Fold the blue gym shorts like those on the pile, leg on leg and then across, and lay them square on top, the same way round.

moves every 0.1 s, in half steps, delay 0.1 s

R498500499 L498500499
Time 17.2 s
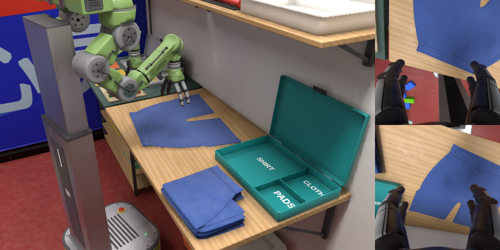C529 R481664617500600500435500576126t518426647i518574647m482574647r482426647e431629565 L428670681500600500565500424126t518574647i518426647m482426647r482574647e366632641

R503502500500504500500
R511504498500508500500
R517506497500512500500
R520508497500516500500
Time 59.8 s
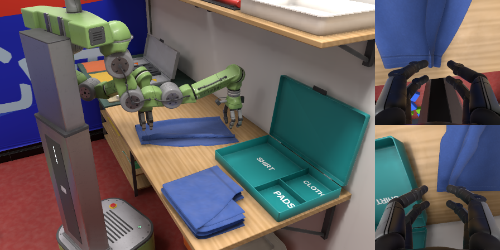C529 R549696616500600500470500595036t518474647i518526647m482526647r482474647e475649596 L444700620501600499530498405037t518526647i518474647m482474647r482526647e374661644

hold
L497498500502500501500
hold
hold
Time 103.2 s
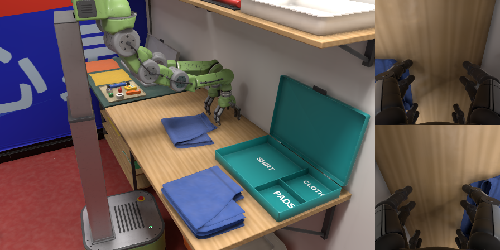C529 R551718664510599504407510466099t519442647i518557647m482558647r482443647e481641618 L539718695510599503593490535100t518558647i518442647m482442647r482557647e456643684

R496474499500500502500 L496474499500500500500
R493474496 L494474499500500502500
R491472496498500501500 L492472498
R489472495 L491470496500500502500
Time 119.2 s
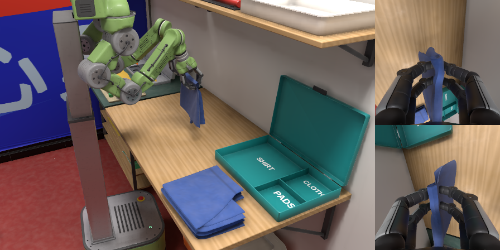C529 R504653627535593512412537472003t518489644i518508642m482509642r482489644e432641584 L489653674536593512588463529003t518510644i518491643m482491643r482509643e405640676

hold
hold
hold
hold
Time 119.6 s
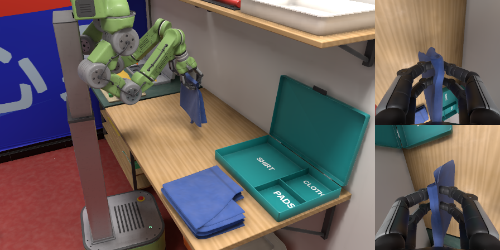C529 R504653627536593512412537472003t518489644i518508642m482509642r482489644e432641584 L489653674536593512588463529003t518510644i518491643m482491643r482509643e405640676

hold
hold
hold
hold
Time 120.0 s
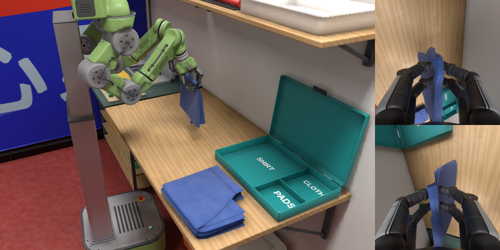C529 R504653627536593512412537472003t518489644i518508642m482509642r482489644e432641584 L489653674536593512588463529003t518510644i518491643m482491643r482509643e405640676

hold
hold
hold
hold
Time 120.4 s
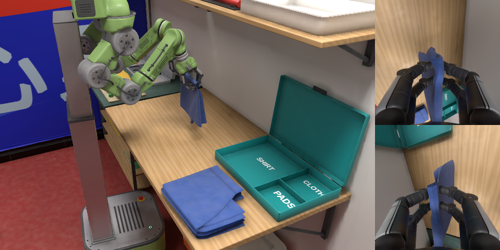C529 R504653627536593512412537472003t518489644i518508642m482509642r482489644e432641584 L489654674536593512588463529003t518510644i518491643m482491643r482509643e405640676

hold
hold
hold
hold
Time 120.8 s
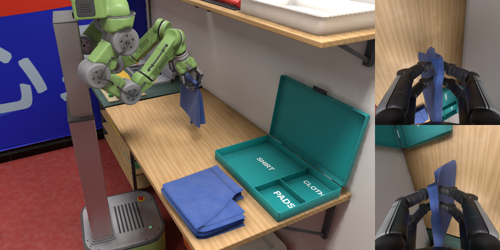C529 R504653627536593512412537472003t518489644i518508642m482509642r482489644e432641584 L489654674536593512588463529003t518510644i518491643m482491643r482509643e405640676

hold
hold
hold
hold
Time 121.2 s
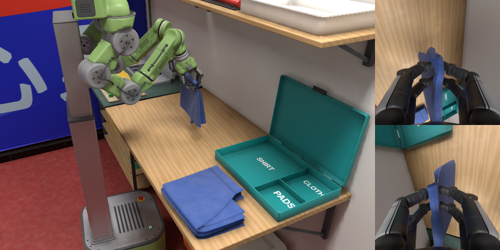C529 R504653627536593512412537472003t518489644i518508642m482509642r482489644e432641584 L489653674536593512588463529003t518510644i518491643m482491643r482509643e405640676

hold
hold
B500498500
B499493501
L498498500 B497486503
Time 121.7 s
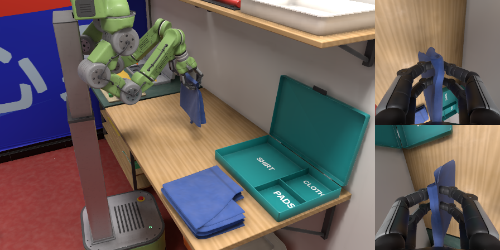C529 R504653627536593511412537472003t518489644i518508642m482509642r482489644e432641584 L489654674536593512588463529003t518510644i518491643m482491643r482509643e405640676

B494480504
B492473505
B491468506
B490462508
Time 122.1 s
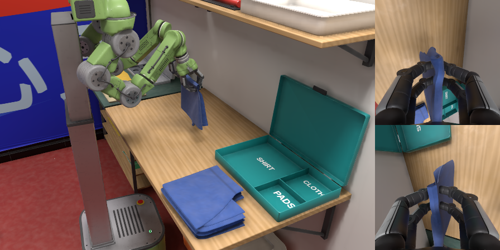C529 R505653619535593512412537470003t518489644i518508642m482509642r482489644e433641576 L489654666535593512588463530003t518510644i518491643m482491643r482509643e405640668

B489457509
B488452509
B487449510
B486444511
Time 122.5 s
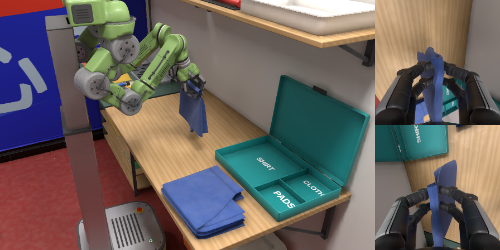C529 R507653600535593513413537468003t518489644i518508642m482509642r482489644e436641553 L489654646535593513587463533003t518510644i518491643m482491643r482509643e405640644

B485441512
B484438512
B483435512
B482433513
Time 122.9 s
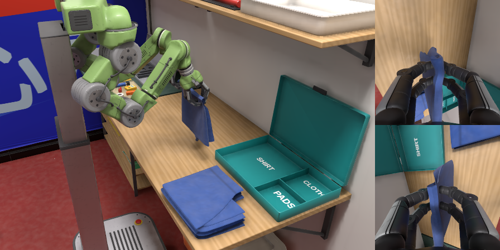C529 R510653577535593514414537465003t518489644i518508642m482509642r482489644e441641528 L491653623535593514586463535003t518510644i518491643m482491643r482509643e407640618

B482432513
B482431513
B483431513
B483431514
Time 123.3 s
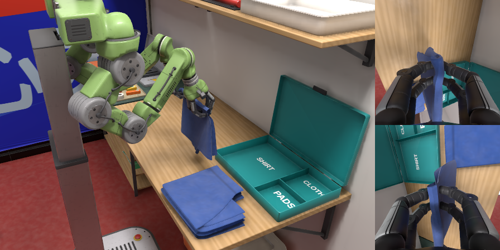C529 R514653551534593516416537462003t518489644i518508642m482509642r482489644e447641500 L493653596534593516584463539003t518510644i518491643m482491643r482509643e409640588

B483433514
B483434513
B483436512
B484439512
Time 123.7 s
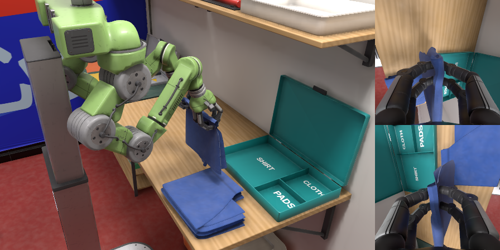C529 R519653530533593517417537459003t518489644i518508642m482509642r482489644e452641480 L496653574533593517583463542003t518510644i518491643m482491643r482509643e412640567

B485443511
B486447510
B487450510
B488455509
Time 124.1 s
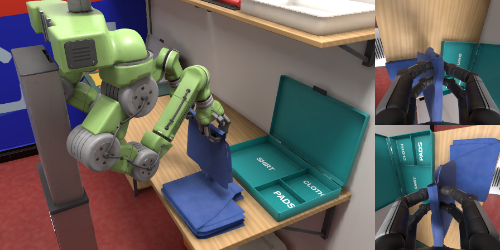C529 R524653506533593518418537456003t518489644i518508642m482509642r482489644e461641451 L500653550533593518581462544003t518510644i518491643m482491643r482509643e417640537

B490460508
B491465506
B492471506
B494478505
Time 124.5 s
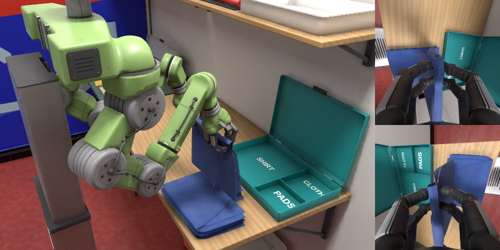C529 R528654493532593519419537454003t518489644i518508642m482509642r482489644e465641437 L503653536532593519580463546003t518510644i518491643m482491643r482509643e420640521

B496484503
B497489502
hold
hold
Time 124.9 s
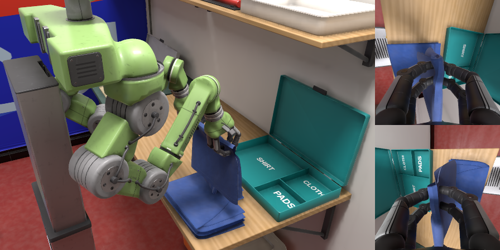C529 R529653489532593519420537454003t518489644i518508642m482509642r482489644e467641432 L503653532532593519580463547003t518510644i518491643m482491643r482509643e421640516

hold
hold
hold
hold
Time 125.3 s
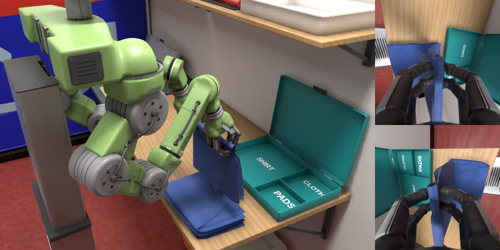C529 R528653490532593519420537453003t518489644i518508642m482509642r482489644e467641432 L503654533532593519580463547003t518510644i518491643m482491643r482509643e421640516

hold
hold
hold
hold
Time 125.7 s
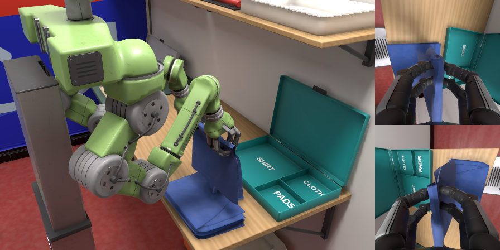C529 R529653490532593519420537454003t518489644i518508642m482509642r482489644e467641432 L503653533532593519580463547003t518510644i518491643m482491643r482509643e421640516

hold
hold
hold
hold
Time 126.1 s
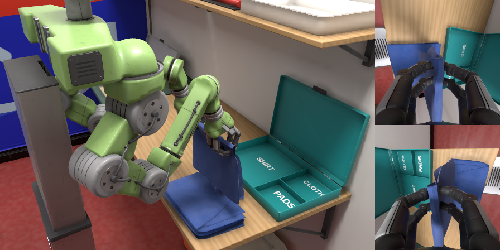C529 R529653490532593519420537454003t518489644i518508642m482509642r482489644e467641432 L503653533532593519580463547003t518510644i518491643m482491643r482509643e421640516

hold
hold
hold
hold
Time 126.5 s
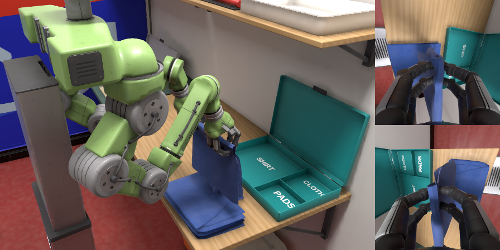C529 R529653490532593519420537454003t518489644i518508642m482509642r482489644e467641432 L503653533532593519580463547003t518510644i518491643m482491643r482509643e421640516

hold
hold
hold
hold
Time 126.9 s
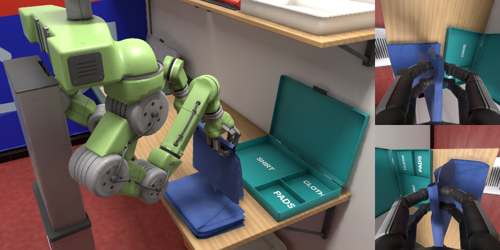C529 R529653490532593519420537454003t518489644i518508642m482509642r482489644e467641432 L503653533532593519580463547003t518510644i518491643m482491643r482509643e421640516

hold
hold
hold
R504498502 L504498502
R509498504 L509498504
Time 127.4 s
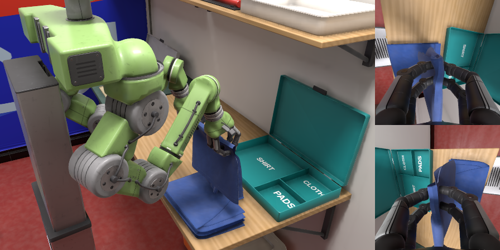C529 R529653490532593519420537454003t518489644i518508642m482509642r482489644e467641433 L503653533532593519580463547003t518510644i518491643m482491643r482509643e421640516

R513498506 L513500506
R514498507 L514498507
R516500508 L516498508
R519498507 L518496509
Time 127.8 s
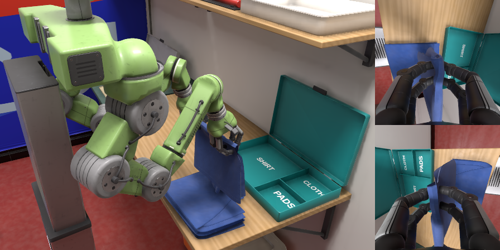C529 R532654491532593519420537454003t518489644i518508642m482509642r482489644e470641435 L507654534532593519580463547003t518510644i518491643m482491643r482509643e425640517

R519498507 L518498509
R518498509 L518498509
R520498510 L520498510
R522498510 L519500511
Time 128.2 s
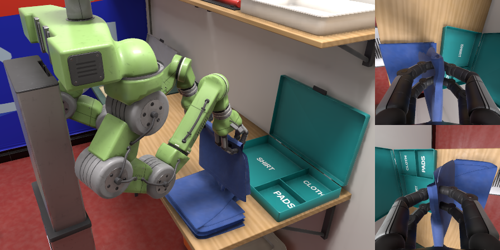C529 R536654494532593519420537453003t518489644i518508642m482509642r482489644e473641438 L511654536532593519580463547003t518510644i518491643m482491643r482509643e429640518

R522498510501498498500 L521500512
R522500510 L521500512
R523500511 L523498511501498498500
R523500511500498500500 L523500511
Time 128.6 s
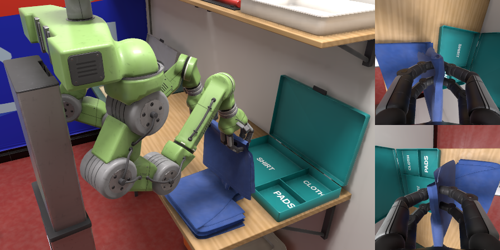C529 R541654496532593519420537453003t518489644i518508642m482509642r482489644e477641441 L516654539532593519580463547003t518510644i518491643m482491643r482509643e434640519

R523500511 L523500513
R524502514 L523502513
R526504515 L526506515
R526508515 L527508517
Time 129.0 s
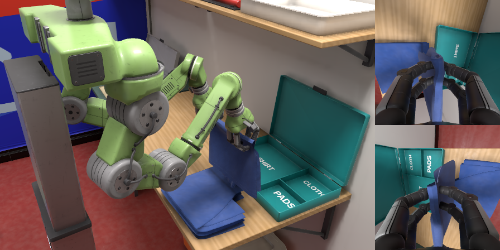C529 R546655499532593519420537452003t518489644i518508642m482509642r482489644e480641444 L521655541532593519580463547003t518510644i518491643m482491643r482509643e438639520

R528514516 L525514517
R524518514 L524518516
R517520510 L517522510
R508522506 L506522505
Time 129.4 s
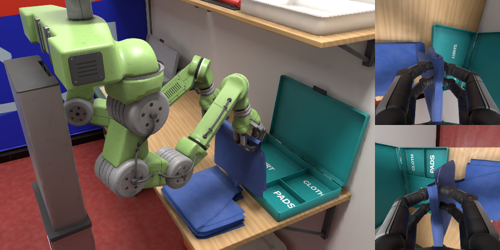C529 R553658503532593519420537452003t518489644i518508642m482509642r482489644e485642448 L528659546532593519580463547003t518510644i518491643m482491643r482509643e443641521

R500526500501500498500 L497524501
R493528497502500496500 L491528496
R487530494 L487530494501500498500
R486530491 L487530494502500496500
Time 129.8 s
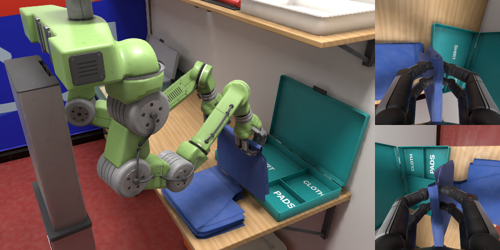C529 R553665503533592520421538453003t518489644i518508642m482509642r482489644e482646446 L528665546532593520580462547003t518510644i518491643m482491643r482509643e441645521

R486528491501498498500 L486530493
R488526492 L486526491501500498500
R486524491502500496500 L486522491501500498500
R485522490 L484522492501500498500
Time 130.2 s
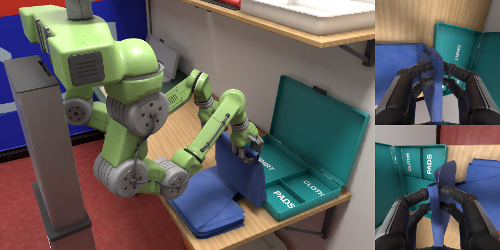C529 R551671502534592520421539453003t518489644i518508642m482509642r482489644e479650443 L525671544534592520579461547003t518510644i518491643m482491643r482509643e436649520

R482520491 L482520491
R483518490 L482520491501500498500
R483518490501500498500 L484518492
R485516490 L484516492501498498500
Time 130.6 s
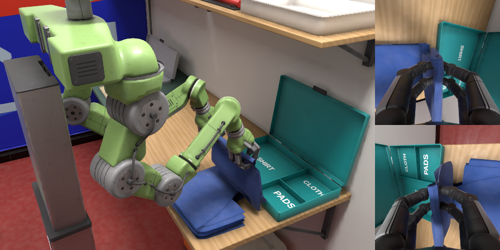C529 R548675500535591521421541453003t518489644i518508642m482509642r482489644e475652439 L522675542535591521579459547003t518510644i518491643m482491643r482509643e431651519

R485514490 L485514490
R485512490501498498500 L483512490501500498500
R484512492 L485510490
R484510492 L484510492501500498500
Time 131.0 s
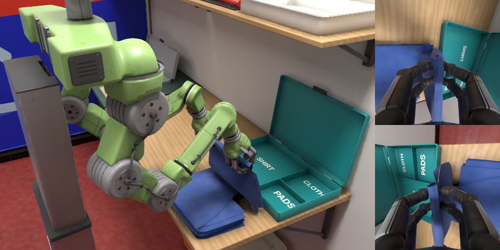C529 R545679498536591522422542453003t518489644i518508642m482509642r482489644e471654436 L519678540536591521578458547003t518510644i518491643m482491643r482509643e427653518

R486508493501500498500 L486508493
R488508492 L487508494
hold
hold
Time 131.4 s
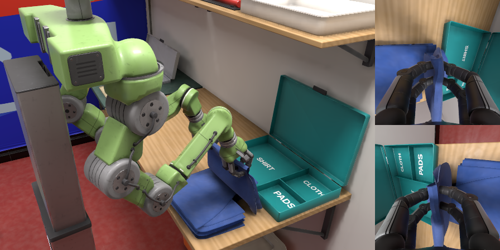C529 R543680497536591522422543454003t518489644i518508642m482509642r482489644e469655434 L517680539536591522578458547003t518510644i518491643m482491643r482509643e424654517

R498498499
hold
R496498498
hold
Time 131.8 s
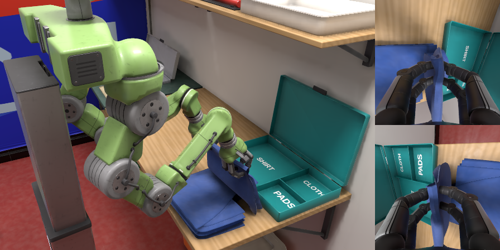C529 R543680497536591522422542454003t518489644i518508642m482509642r482489644e469655434 L517681539536591521578458547003t518510644i518491643m482491643r482509643e424654517

R496498498 L496498500
R495498497 L494498499
hold
hold
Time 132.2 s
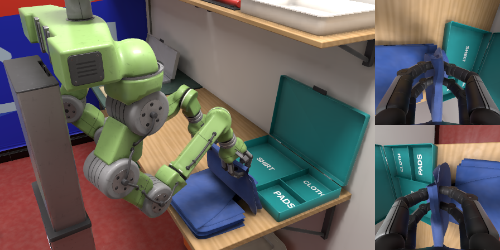C529 R542680496536591522422542454003t518489644i518508642m482509642r482489644e468655434 L516681539536591521578458547003t518510644i518491643m482491643r482509643e424654517

hold
hold
R495500497 L495500497
R490502493 L489500495
R486502491 L486502493501500498500
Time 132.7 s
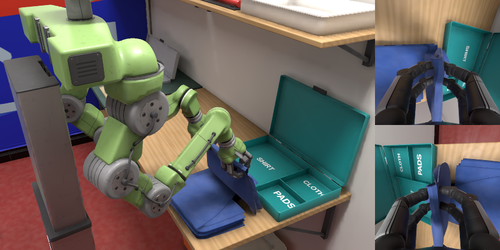C529 R542681496536591522422542454003t518489644i518508642m482509642r482489644e468655434 L516681539536591521578458547003t518510644i518491643m482491643r482509643e423654517

R485504490501500498500 L484504492
R483506490 L482506491
R483506490 L483506490
R483508490 L481508489501500498500
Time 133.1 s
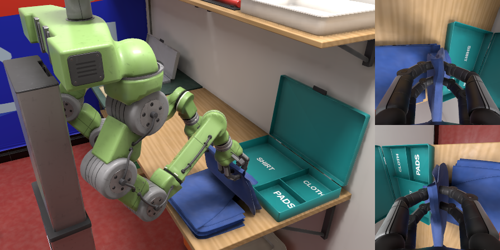C529 R539682494537590522422543454003t518489644i518508642m482509642r482489644e466656431 L513682537537590522578457546003t518510644i518491643m482491643r482509643e420655517

R480508490501498498500 L480508490
R478508490 L480508490
R479510488501500498500 L479510488501500498500
R480512486501500498500 L479512488
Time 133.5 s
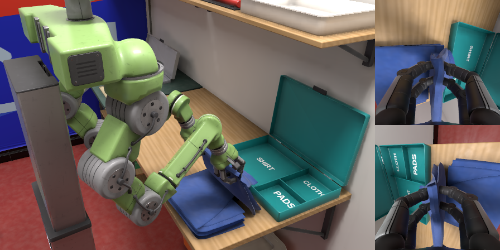C529 R534684492538590523423544454003t518489644i518508642m482509642r482489644e461656426 L509684535538590522577456546003t518510644i518491643m482491643r482509643e414656516

R479514488 L478514490501500498500
R481516489501500498500 L480516490502500496500
R479518488502500496500 L479520488
R479518488 L479520488
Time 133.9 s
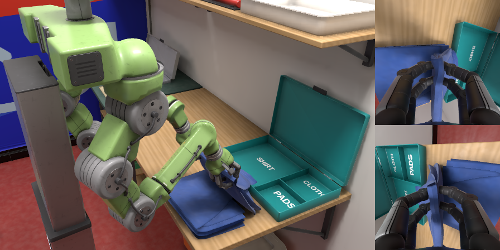C529 R531688490539589524424546454003t518489644i518508642m482508642r482489644e457657421 L505688532539589523576454546003t518510644i518491643m482491643r482509643e408657516

R479522488502500496500 L478520490503500499500
R481524489 L479522488504500497500
R479524488 L479524488502498496500
R479522488502498496500 L480524490
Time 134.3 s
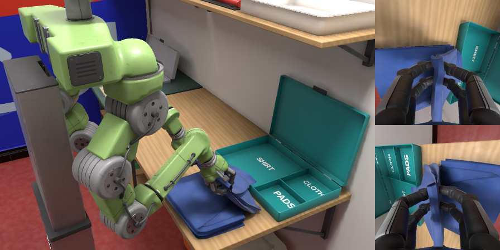C529 R527693487541588524424547455003t518489644i518508642m482508642r482489644e453657416 L501693530541588525576453545003t518510644i518491643m482491643r482509643e401658516

R479524488 L480524490502500496500
R479524488502500496500 L479524488
R479524488 L479524488502500496500
R479524488502500496500 L479522488
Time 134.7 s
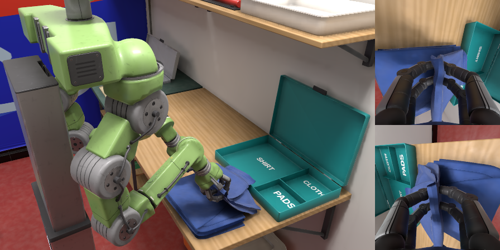C529 R523697485542587525425549455003t518489644i518508642m482508642r482489644e449657411 L498697528542587525575451545003t518510644i518491643m482491643r482509643e397658517

R482522487 L479524488502500496500
R481522489502500496500 L480524490502500496500
R481522489502500496500 L480524490502500496500
R481522489502498496500 L480522490502500496500
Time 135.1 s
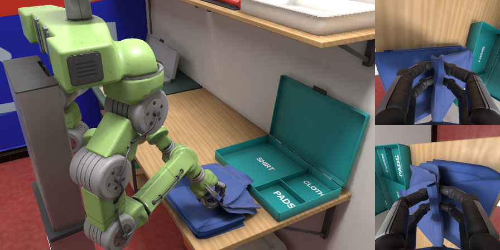C529 R519702483544586526426552456003t518489644i518508642m482508642r482489644e447656405 L494702526544586527573448544003t518510644i518491643m482491643r482509643e391658519

R481522489504498497500m500464476 L481522489502500496500
R481522489504500497500 L481522489502500496500
R483520490502500496500 L482518491502500496500
R483518490502500496500 L482516491502500496500
